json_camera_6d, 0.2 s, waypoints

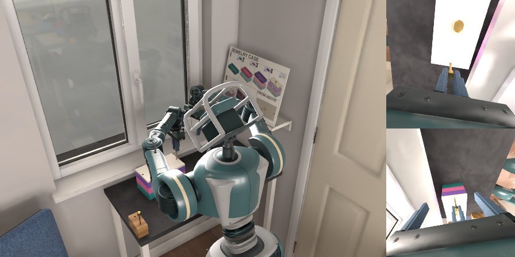R -14 1 1872, -17 92 34, 69 36 -63, 110. L -89 102 1841, 1 85 52, -57 -42 71, 15. Base. Camera 1240, -2 -85 -52
{"right": {"position": [-0.014, 0.001, 1.872], "rotation": [0.707, -0.128, 0.696, 0.686, 0.363, -0.630], "gripper": 0.110}, "left": {"position": [-0.089, 0.102, 1.841], "rotation": [-0.823, 0.305, -0.478, -0.567, -0.423, 0.706], "gripper": 0.015}, "base": [0.000, 0.000, 0.000]}

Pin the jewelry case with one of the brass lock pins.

{"right": {"position": [-0.014, 0.001, 1.872], "rotation": [0.706, -0.128, 0.696, 0.686, 0.363, -0.630], "gripper": 0.110}, "left": {"position": [-0.089, 0.107, 1.844], "rotation": [-0.823, 0.305, -0.479, -0.567, -0.423, 0.706], "gripper": 0.000}, "base": [0.000, 0.000, 0.000]}
